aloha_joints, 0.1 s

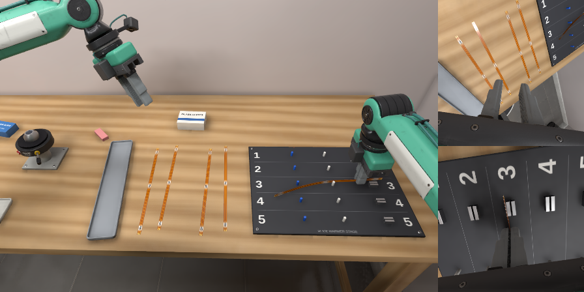R joints 83 69 -84 82 84 -89 -86, 604 -563 24, 1 -6 -100, -99 -16 0, 1. L joints 102 21 -85 82 119 -81 34, 605 -32 220, -14 -44 -89, -44 -78 45, 24. Torso joints 502. Camera 86 -294 610, 70 12 -70, 15 -99 -2
[1.776, 0.361, -1.483, 1.425, 2.073, -1.413, 0.598, 0.22, 1.451, 1.199, -1.459, 1.434, 1.469, -1.562, -1.502, 0.01, 0.502]

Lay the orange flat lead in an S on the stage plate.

[1.776, 0.361, -1.483, 1.424, 2.073, -1.413, 0.598, 0.22, 1.447, 1.208, -1.457, 1.443, 1.470, -1.564, -1.458, 0.00, 0.502]
